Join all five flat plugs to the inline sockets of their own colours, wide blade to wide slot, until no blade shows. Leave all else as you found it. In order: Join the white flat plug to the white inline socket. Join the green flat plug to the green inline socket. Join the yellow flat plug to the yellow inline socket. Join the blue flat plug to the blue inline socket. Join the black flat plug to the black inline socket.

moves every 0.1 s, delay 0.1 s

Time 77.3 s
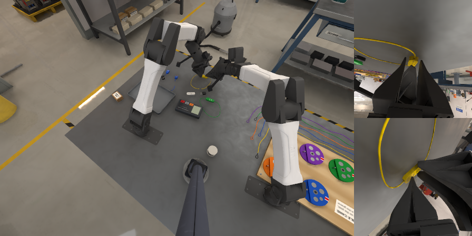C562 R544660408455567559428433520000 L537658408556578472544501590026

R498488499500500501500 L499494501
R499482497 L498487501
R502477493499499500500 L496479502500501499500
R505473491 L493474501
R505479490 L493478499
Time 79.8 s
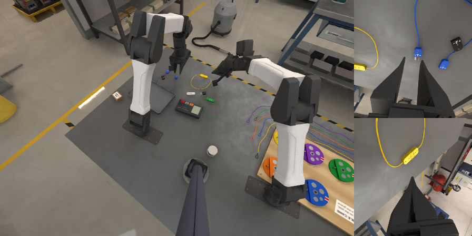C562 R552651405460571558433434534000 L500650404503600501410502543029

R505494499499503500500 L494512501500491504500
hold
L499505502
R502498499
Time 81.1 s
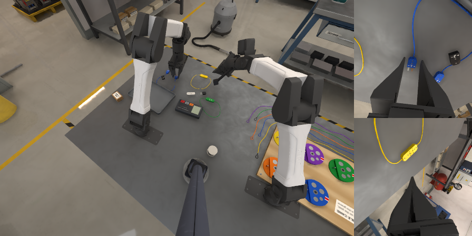C562 R553649405461571559433434535000 L498657403498600498406499533029

hold
hold
L501501502500499500471
hold
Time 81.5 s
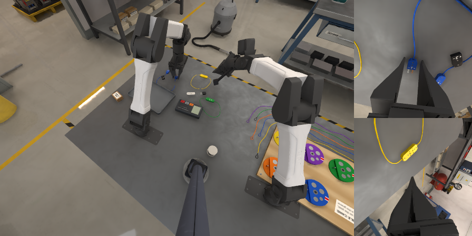C562 R553649405461571559433434535000 L498658403498600498406499533029

hold
hold
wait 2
L499497497499498501500
L498492494498495501500
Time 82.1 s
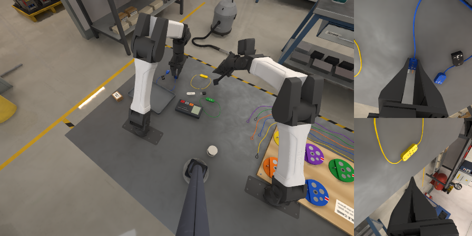C562 R553649405461571559433434535000 L498658404498600498406499533015

L501483493498486502500
L505476494499476502500
L510472496501463501500
L514473498502451501500
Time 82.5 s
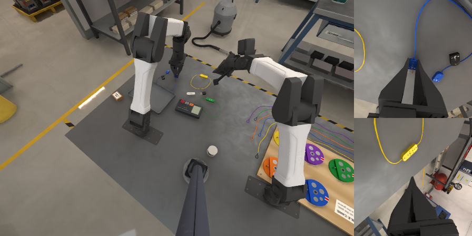C562 R553649405461571559433434535000 L499654403498600497403499523015

L517477501503443500500
L520483504504438499500
L521489505504435499500
L521495505503434498500
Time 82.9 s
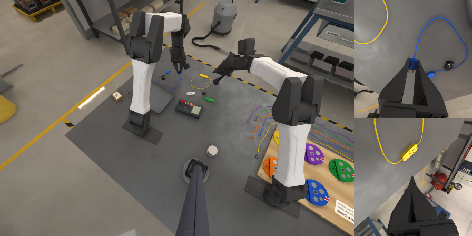C562 R553649405461571559433434535000 L503648404499600500403499477015

L521499508503433497500
L521503511504433497500
L520510510504436497500
L518517508504440498500
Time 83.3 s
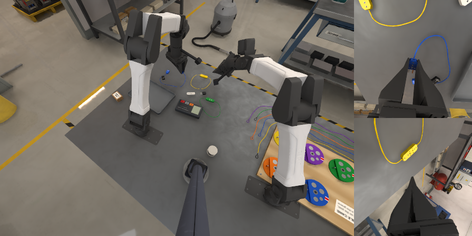C562 R553649405461571559433434535000 L508648403500600501431501427015

L513522502502452499500
L509523499500465501500
L505522500499477502500
L503519502499487502500
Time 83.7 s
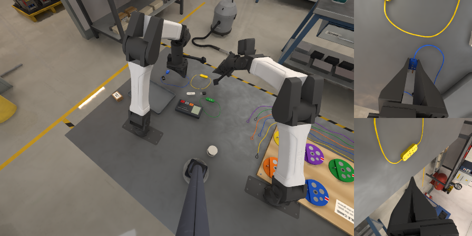C562 R553649405461571559433434535000 L511655401499600499468499405015

L501517503498493502500
L500512503
L500507503
L501504503501498501513
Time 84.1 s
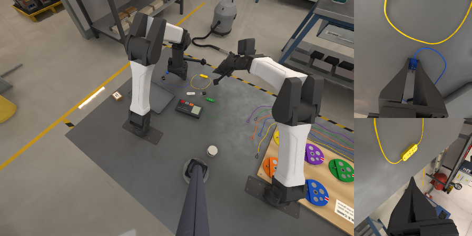C562 R553649405461571559433434535000 L512659401497600497475496403015

hold
hold
L501503506502499500500
hold
